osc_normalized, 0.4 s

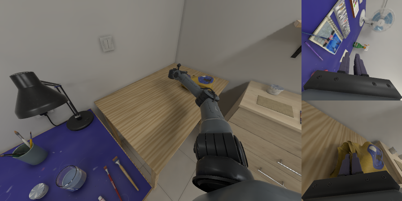R 113 -990 92, -65 -67 -36, -67 29 68, 9. L 543 321 176, 89 20 -41, 40 9 91, 18. Base. Head -72 42. Camera 186 -79 559, 23 -71 -67, -95 -31 0

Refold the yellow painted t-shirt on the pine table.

[0.030, 0.018, -0.013, 0.027, 0.043, -0.022, 0.89, 0.000, 0.000, 0.000, 0.000, 0.000, 0.000, 0.62, 0.000, 0.000, 0.000, 0.000, 0.000]
